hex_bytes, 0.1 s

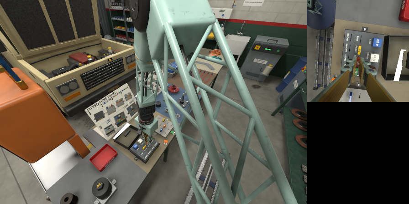R -41 783 457, 0 100 0, -81 0 59, 7. Camera 871, 0 67 75, 100 0 0

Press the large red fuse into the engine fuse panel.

7FF7FF800800800800FF9
